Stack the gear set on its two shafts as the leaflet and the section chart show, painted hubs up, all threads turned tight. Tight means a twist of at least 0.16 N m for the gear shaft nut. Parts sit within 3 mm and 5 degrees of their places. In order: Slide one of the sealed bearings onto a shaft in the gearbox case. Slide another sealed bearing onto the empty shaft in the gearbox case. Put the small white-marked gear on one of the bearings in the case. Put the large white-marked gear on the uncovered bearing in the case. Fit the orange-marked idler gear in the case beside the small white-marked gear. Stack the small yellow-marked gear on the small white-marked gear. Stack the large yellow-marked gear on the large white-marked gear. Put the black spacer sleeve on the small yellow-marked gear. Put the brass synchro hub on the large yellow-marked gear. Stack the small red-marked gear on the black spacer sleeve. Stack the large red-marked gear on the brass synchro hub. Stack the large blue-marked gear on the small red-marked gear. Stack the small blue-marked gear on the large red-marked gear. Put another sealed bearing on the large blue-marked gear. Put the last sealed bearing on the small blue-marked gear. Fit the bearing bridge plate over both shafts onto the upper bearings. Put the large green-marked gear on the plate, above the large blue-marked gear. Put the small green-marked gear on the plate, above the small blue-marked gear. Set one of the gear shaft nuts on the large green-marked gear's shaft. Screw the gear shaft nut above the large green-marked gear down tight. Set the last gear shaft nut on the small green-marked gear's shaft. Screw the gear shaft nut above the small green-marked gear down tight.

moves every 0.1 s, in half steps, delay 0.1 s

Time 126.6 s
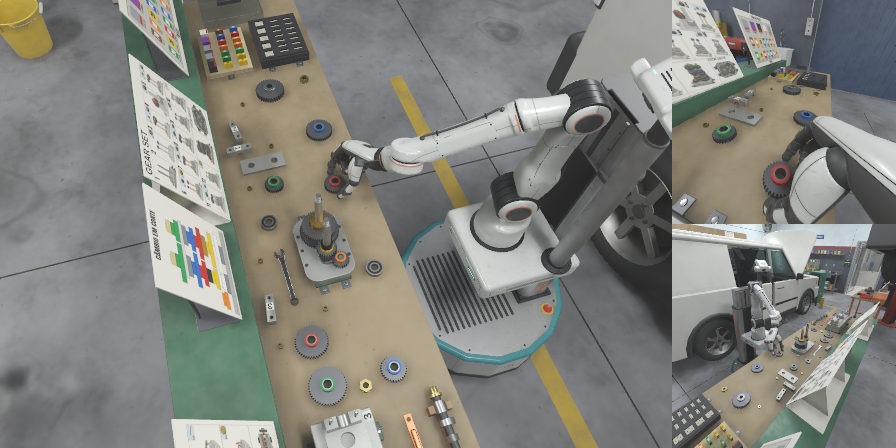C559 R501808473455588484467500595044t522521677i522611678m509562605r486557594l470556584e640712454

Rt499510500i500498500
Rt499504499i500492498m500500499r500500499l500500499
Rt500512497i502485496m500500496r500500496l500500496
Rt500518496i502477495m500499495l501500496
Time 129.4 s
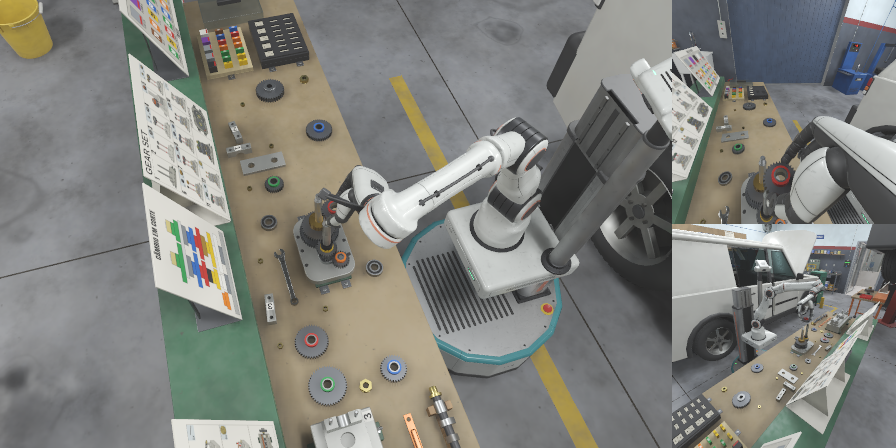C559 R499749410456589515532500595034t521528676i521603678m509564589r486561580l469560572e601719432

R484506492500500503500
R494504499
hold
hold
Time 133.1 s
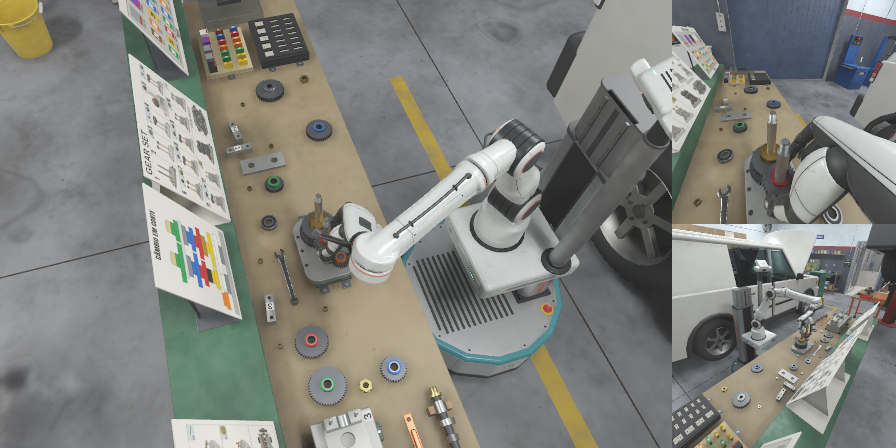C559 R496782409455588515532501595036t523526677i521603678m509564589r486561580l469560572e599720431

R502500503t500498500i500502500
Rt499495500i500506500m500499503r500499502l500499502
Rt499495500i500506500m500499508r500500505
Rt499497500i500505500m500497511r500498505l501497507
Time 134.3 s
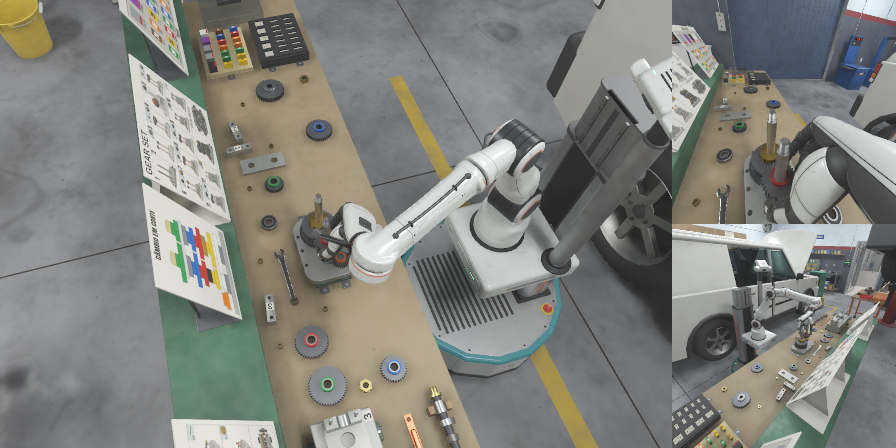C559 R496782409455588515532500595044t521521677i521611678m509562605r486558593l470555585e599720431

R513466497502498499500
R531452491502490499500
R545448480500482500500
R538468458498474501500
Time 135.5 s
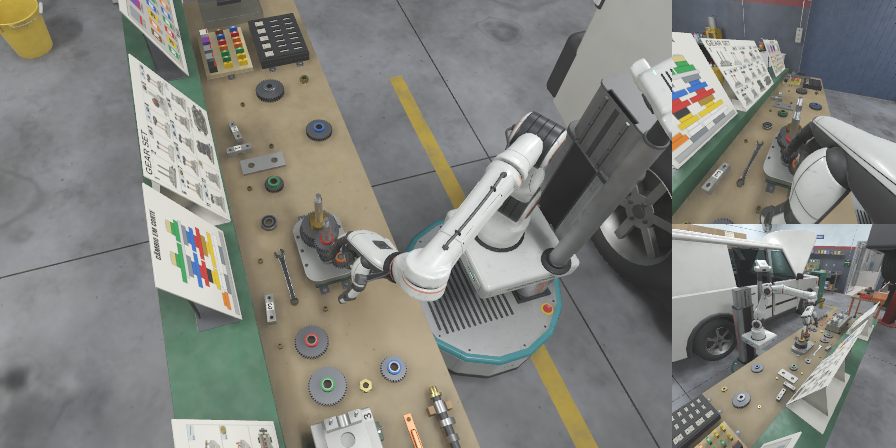C559 R502778379455589490475499597064t521508677i521625678m509562605r486557593l470555585e610716433

R490520449498464501500
R490522445497464500500
R488522443496464501500
R486526437496464501500
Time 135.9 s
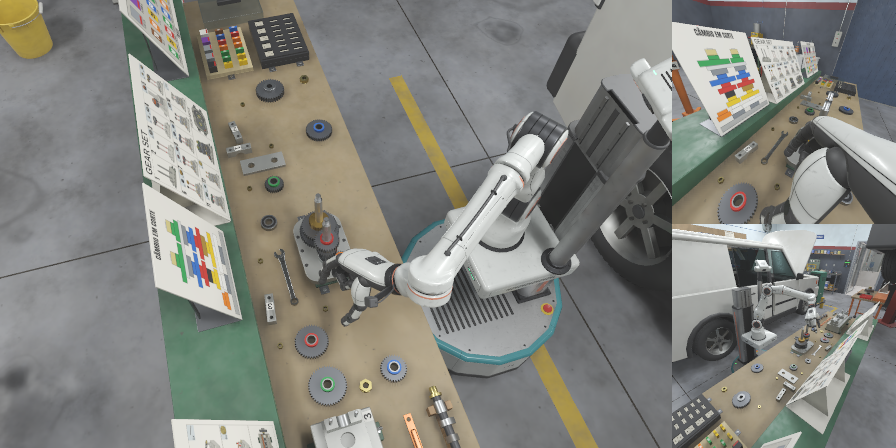C559 R499783367460589478451499587064t521508677i521625678m509562605r486557593l470555585e611716433

R485530433497466500500
R487530439498474501500
R490526449498482501500
R494522467498490501500
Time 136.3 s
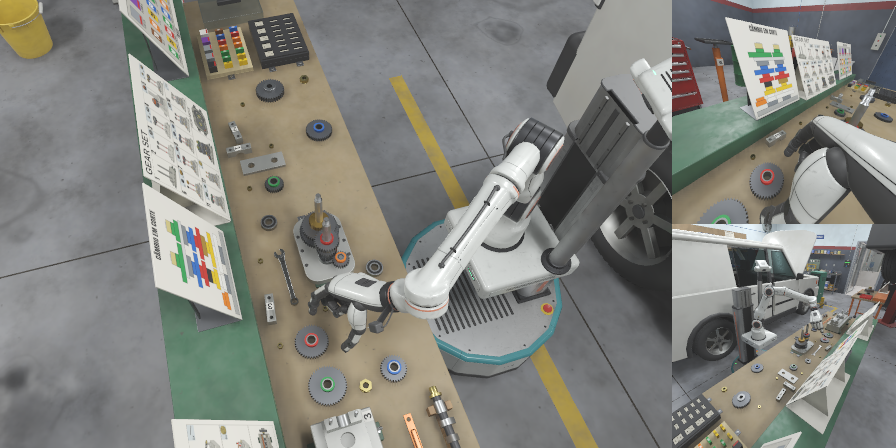C559 R497790352466589470433499574064t521508677i521625678m509562605r486557593l470555585e609717430

R496518482
R499510496
hold
hold
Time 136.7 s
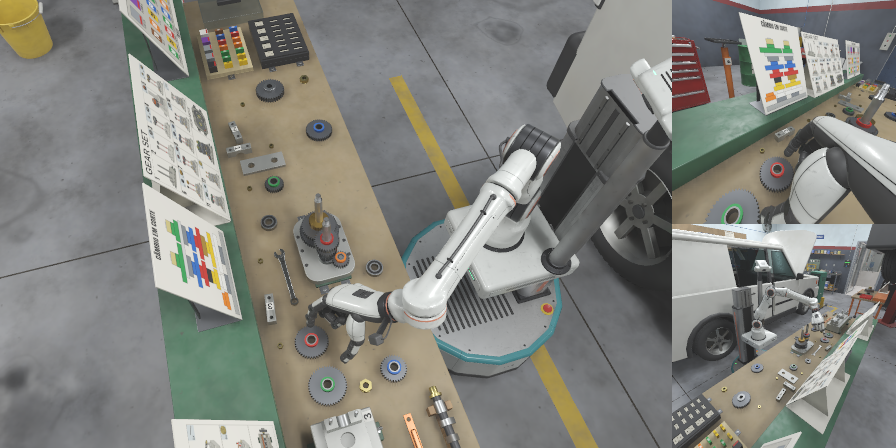C559 R496794348466589468431499572064t521508677i521625678m509562605r486557593l470555585e607718427

hold
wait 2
R486506508t500501500i500499500
R473518514497500500500t500505500i500495500m500500499l500500499
R464534518t500502500i500498500m500500501l500501500
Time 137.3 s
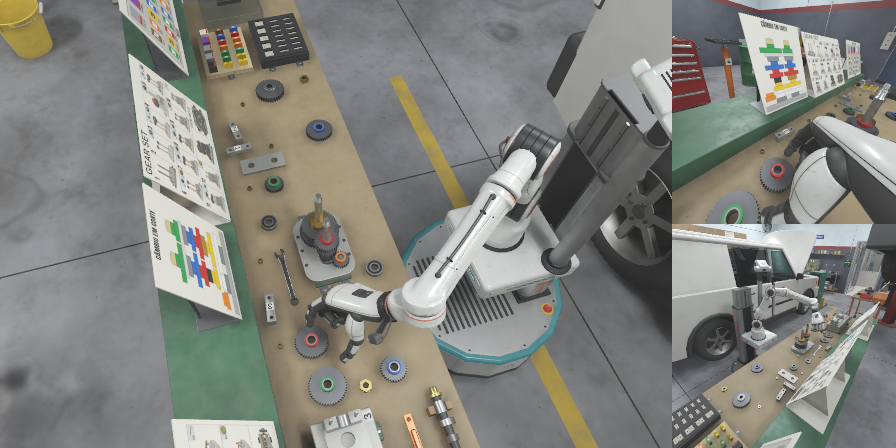C559 R495794348466589468431499572064t521508677i521625678m509562605r486557593l470555585e606719427

R462544520l500500501
R472548517m500500501l500500501
R486544511
R495532507
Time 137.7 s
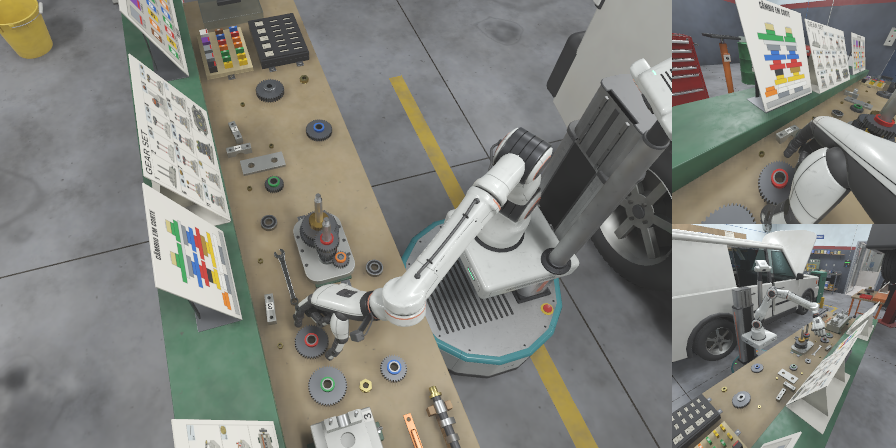C559 R487804352467589467430501572060t521511677i521622678m509562606r486557593l470556585e602720426

R500520503
R501508502
hold
hold
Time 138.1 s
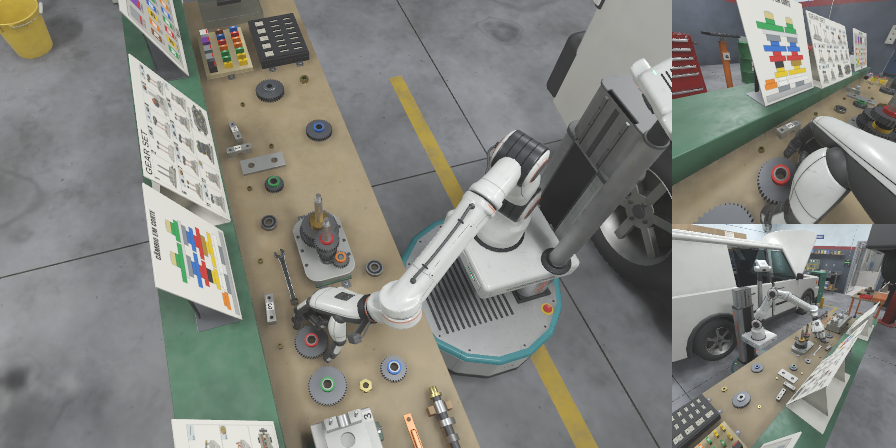C559 R486808352466588467431501572061t522510677i521623678m509562606r486557593l470555585e601721425

Rt500506500i501493500
Rt500511500i500488500
Rt500512500i500487500
Rt499511500i500499500
Rt499506500i500491500m500500498r500501499l501500498
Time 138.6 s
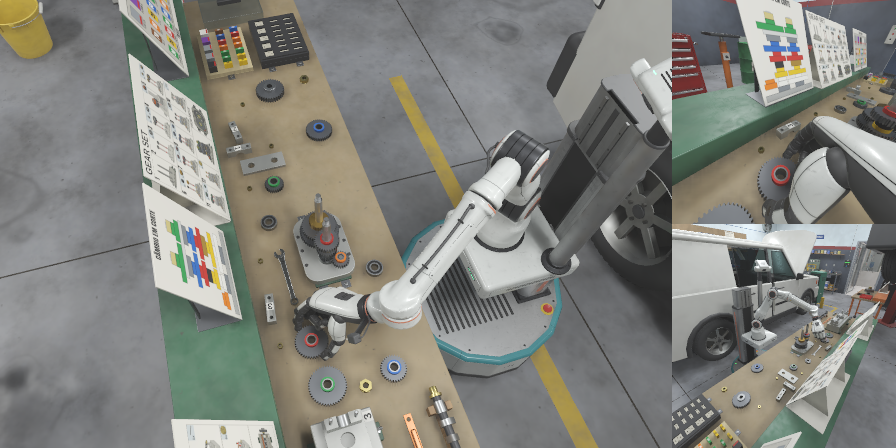C559 R486808352466588467431500572050t522518677i521615678m509562606r486557593l470555585e601721425

Rt500517498i502481498m500499495r500500496l501500496
Rt501525496i503471496
Rm500500495r500500496l501501496
R501502502t500528495i502469495m501500495r500500496l501501496
R501500502r500500496
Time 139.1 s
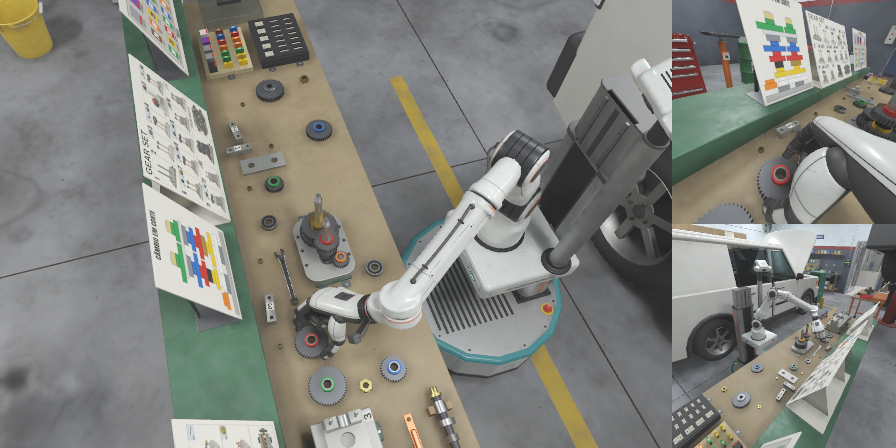C559 R486809352466588467431500572047t523520677i522614678m509561601r486557589l470556581e601721425

R501494502m500500496r499501496l500501497
R500482503t501528496i503470495m500500496r499501496l500501497
R497466502
R491446502t503528496m500500496r500501496l500501497
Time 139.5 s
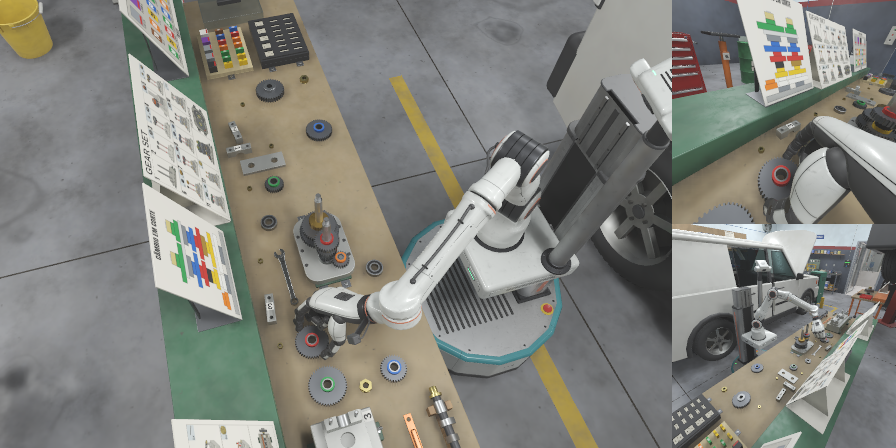C559 R486808352467589467431500572047t521519676i521613678m509561595r486557584l470557576e601721425

R486432508500498500500
R481426518500496500500m500501497r500502498l500501497
R478420533498492501500
R477416551498490501500t504529495m500502498r499502499l500501499
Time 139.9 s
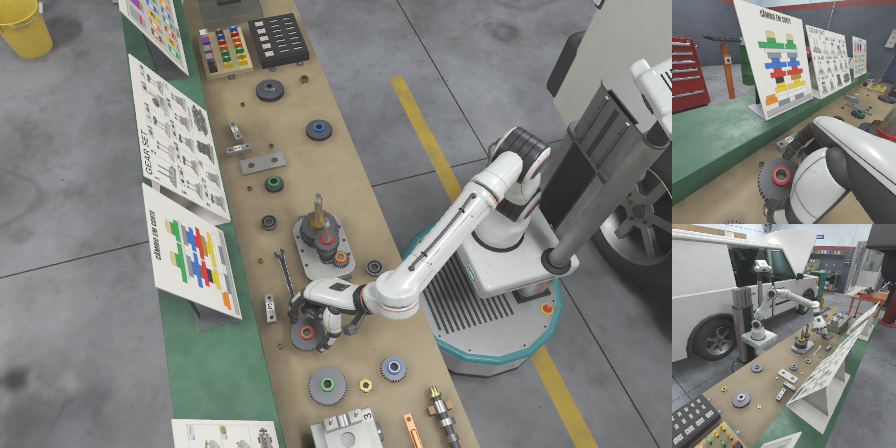C559 R483795354467589467430500571047t520519677i521613678m509562591r486558581l469559573e602720427

R481412566500488500500
R484410574500488500500
R487414574498488501500
R489414577500486503500
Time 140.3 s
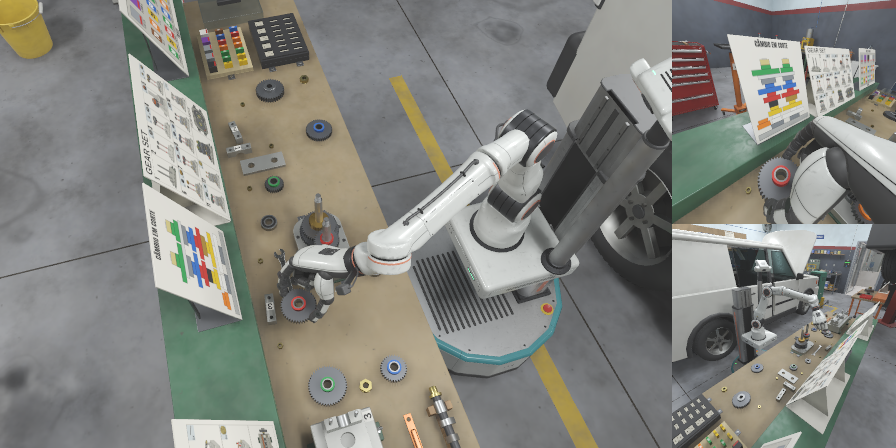C559 R478778366470589464424501565048t521519677i521613678m509564589r485560580l469560572e606716436

R493418582501484502500
R497424584500484500500
R501430588500486500500
R507436593500486503500
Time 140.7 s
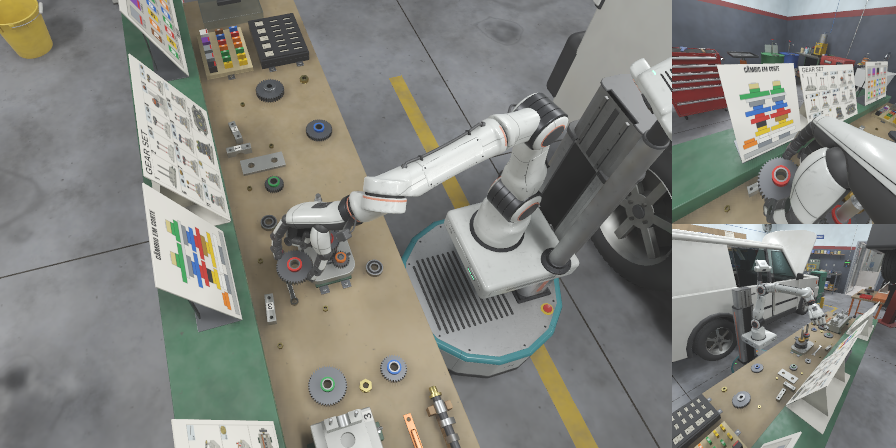C559 R477761384475588461416501555048t521519677i521613678m509564589r485560580l469560572e613713446

R517446599500486503500
R526460601500488500500t505528496r500501499
R531472601502490499500
R535482597502490499500
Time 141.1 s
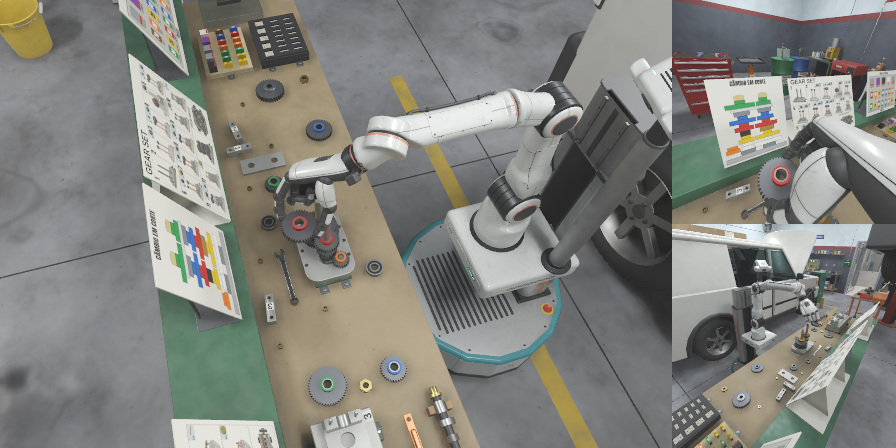C559 R480750404478588458411500545048t521519677i521613678m509564589r485560580l469560572e623712453

R535492587500492500500
R530498571
R522504551502498499500
R514508530
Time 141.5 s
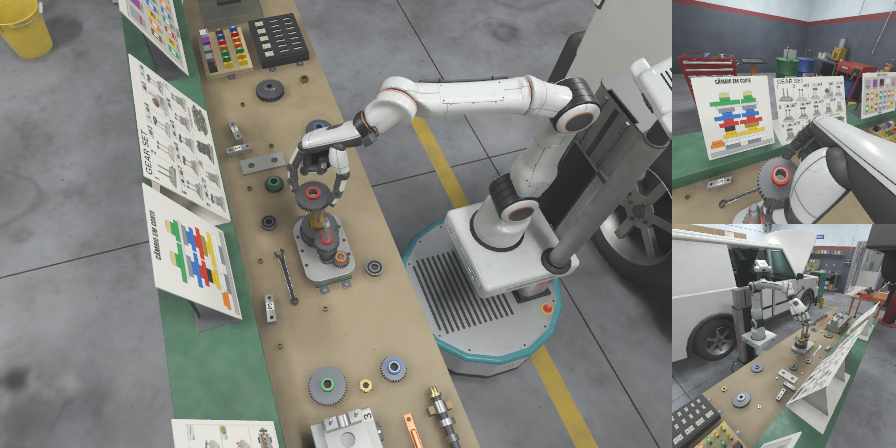C559 R488748423481588456408500540048t523519677i521613678m509564589r486561579l469560572e634712455

R505508516
R502502506
hold
hold
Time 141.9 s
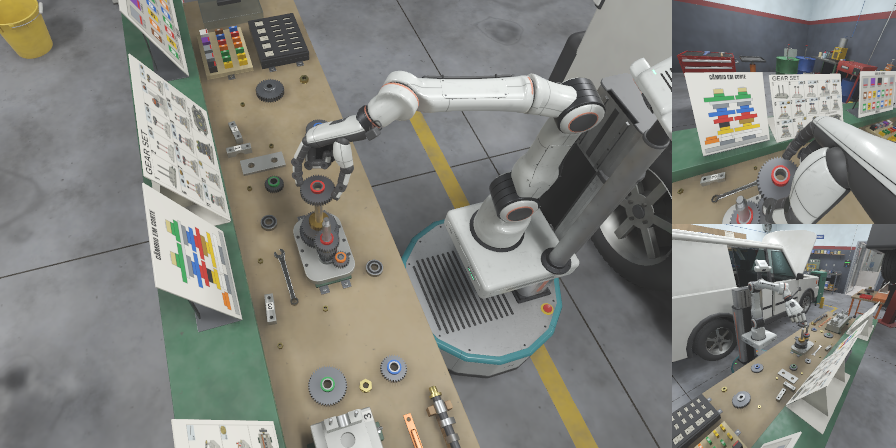C559 R489750427482588457408500539048t523519677i521613678m509564589r486561579l469560572e636712455

hold
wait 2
Rt502529495
R503496500
hold
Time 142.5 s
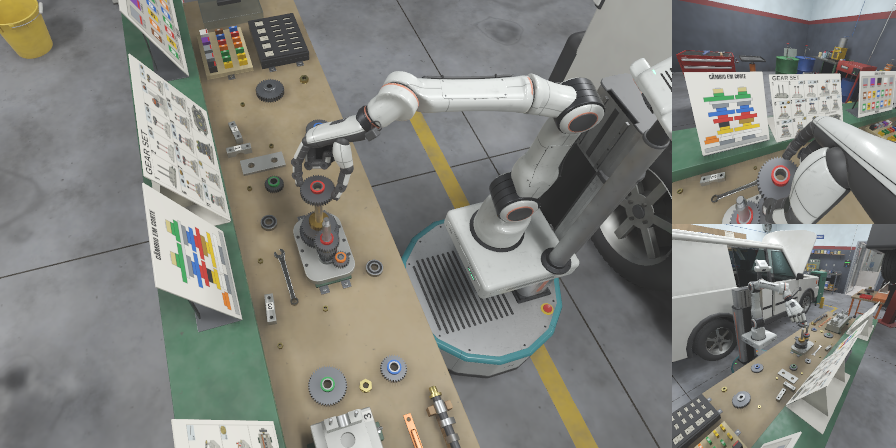C559 R489750427482588457408500540048t522519677i521613678m509564589r486561579l469560572e635712455

hold
hold
R502502499
R502510499
R502514499
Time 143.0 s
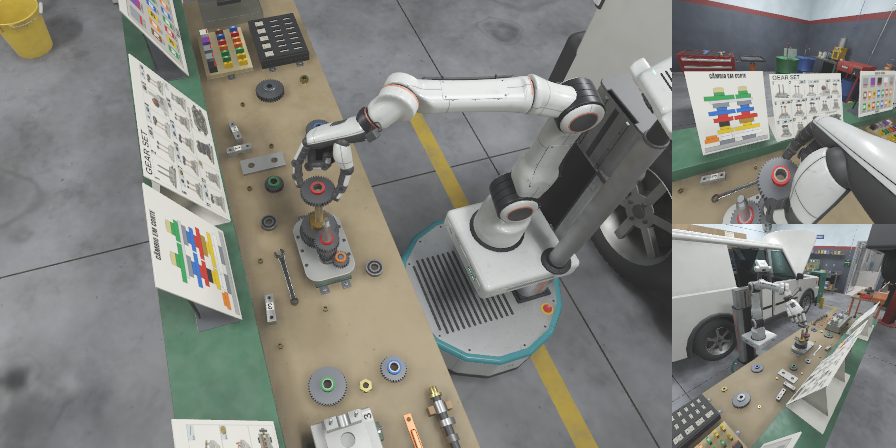C559 R490752427482588457408500540048t522519677i521613678m509564589r486561579l469560572e636712455

R501514502
R501518502
R501520502
R504518502
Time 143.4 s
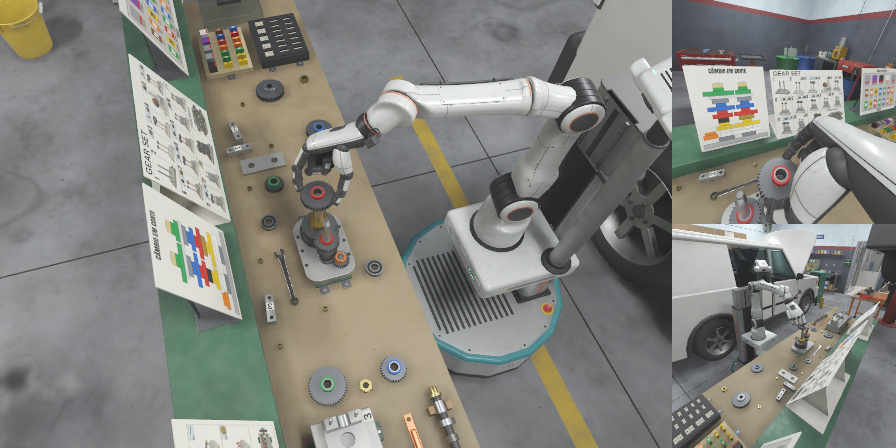C559 R489756427482588457408500540048t522519677i521613678m509564589r486561579l469560572e636712455

R504516502
R501524502
R501538502
R501550502
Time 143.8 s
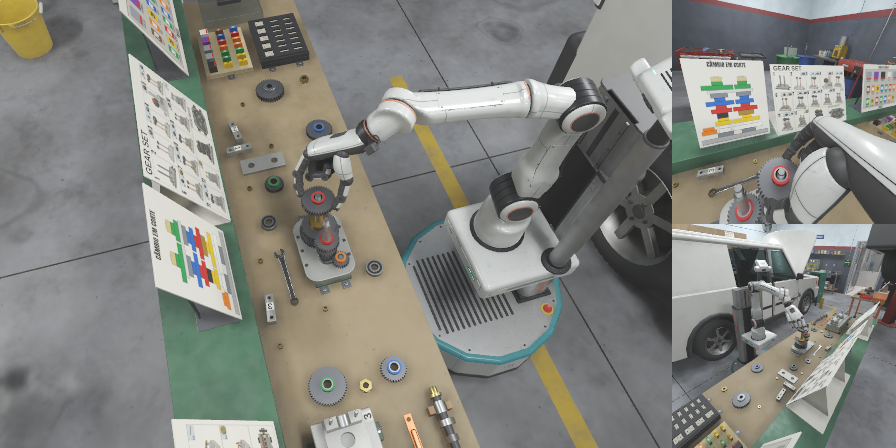C559 R489762427482588457408500540048t522519677i521613678m509564589r486561579l469560572e637712455

R501558502
R501554502
R501548502
R501538502
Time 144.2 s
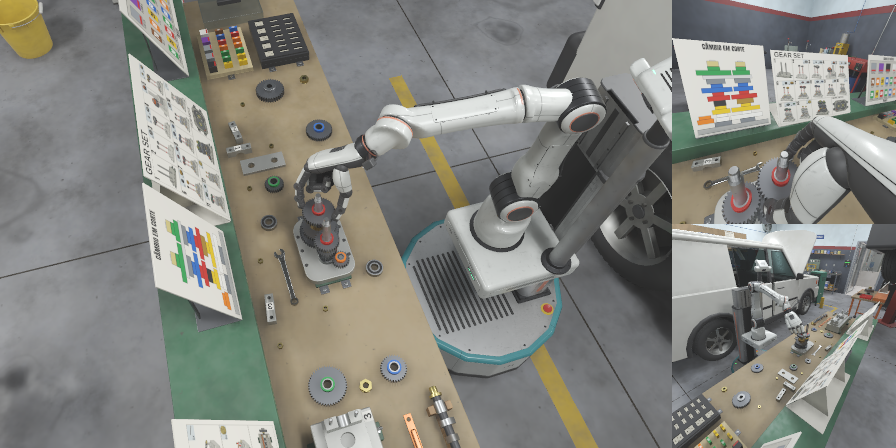C559 R489775426482588457408500539048t522519677i521613678m509564589r486561579l469560572e636712455

R501530502
R503516500
R501512502t503522497i502478497
R501504502t501507500i501492500
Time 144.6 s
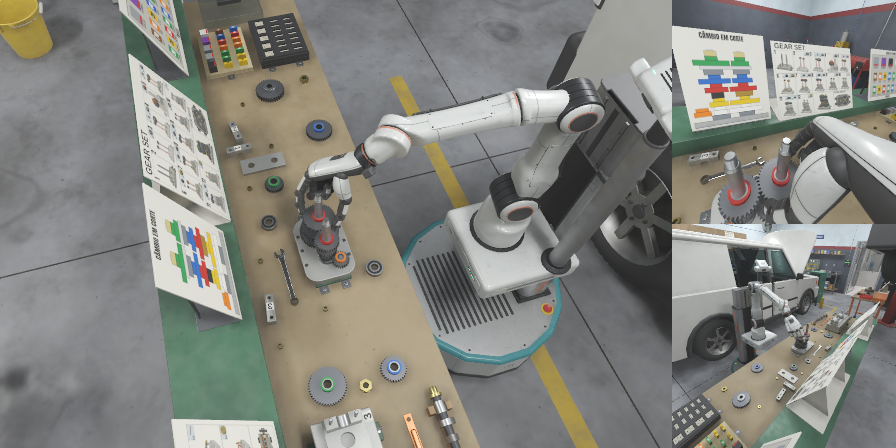C559 R490781426482588457408500540048t522519677i521613678m509564589r486561579l469560572e636712455

Rt499500500i500501500
Rt499499500i500501500
Rt499499500i500502500
Rt500498500i500502500
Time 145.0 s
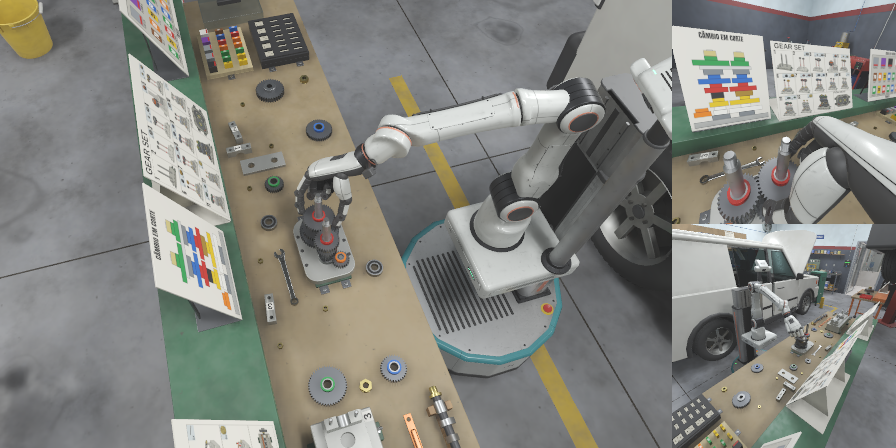C559 R490782427481588457408500540051t522517677i521616678m509564589r486561579l469560572e636712455

Rt500494500i500505500m500499503r500499502l500499502
Rt500493500i500507500m500499508r500496505l500500504
Rt499496500i500504500m500497510r500497508l501498505
Rm500499510r500499505l502497508
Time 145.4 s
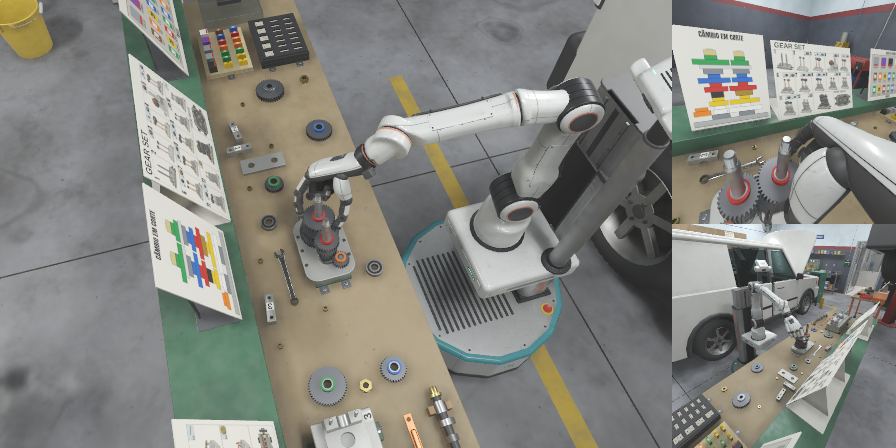C559 R490782427482588457408500540060t522511677i521622678m509562594r486558583l468559575e636712455

Rm500500508r500500503l501498505
Rr500500503l500500504
Rm500501503l500500503
Rr500500503
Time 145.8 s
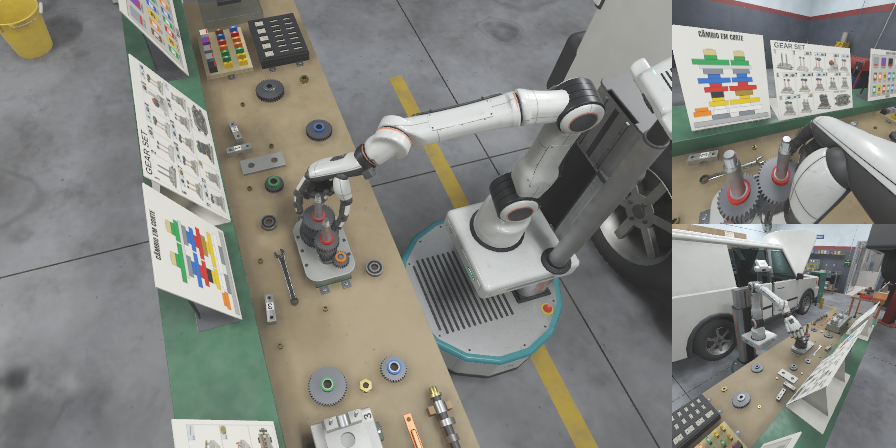C559 R490782427482588457408500540060t521511677i521622678m509562604r486557589l469557582e636712455

Rr500500503
R501496502m500500501r500500503l501499501
R504482505r500500503l501499501
R506466513
R512452531
